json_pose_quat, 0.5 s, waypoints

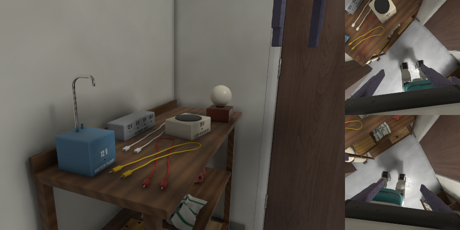R 279 -122 336, 0 0 -100, 0 -100 0, 128. L 348 131 347, 0 0 -100, 0 -100 0, 128. Base. Camera -102 715 314, 87 -43 -24, -45 -89 0
{"right": {"position": [0.279, -0.122, 0.336], "rotation": [0.002, -1.000, 0.001, 0.000], "gripper": 0.128}, "left": {"position": [0.348, 0.131, 0.347], "rotation": [0.001, -1.000, 0.000, 0.000], "gripper": 0.128}, "base": [0.000, 0.000, 0.000]}

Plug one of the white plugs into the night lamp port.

{"right": {"rotation": [0.001, -1.000, 0.001, 0.001]}, "left": {"position": [0.348, 0.132, 0.346], "rotation": [0.000, -1.000, 0.000, 0.000]}, "base": [0.082, -0.001, -0.023]}
